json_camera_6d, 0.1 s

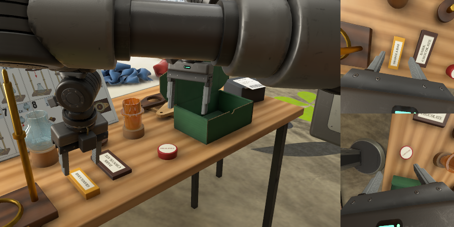R 46 -19 841, -7 97 25, -90 -17 39, 86. L -208 116 733, -15 79 59, 78 -27 57, 64. Base. Camera 476, -1 -91 -42
{"right": {"position": [0.046, -0.019, 0.841], "rotation": [-0.420, 0.202, -0.885, -0.905, -0.166, 0.392], "gripper": 0.086}, "left": {"position": [-0.208, 0.116, 0.733], "rotation": [-0.609, -0.544, 0.577, 0.778, -0.270, 0.567], "gripper": 0.064}, "base": [0.000, 0.000, 0.000]}

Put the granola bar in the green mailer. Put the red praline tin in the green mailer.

{"right": {"position": [0.020, 0.008, 0.845], "rotation": [-0.557, 0.144, -0.818, -0.822, -0.233, 0.519], "gripper": 0.086}, "left": {"position": [-0.208, 0.116, 0.733], "rotation": [-0.610, -0.544, 0.577, 0.778, -0.271, 0.567], "gripper": 0.064}, "base": [0.000, 0.000, 0.000]}
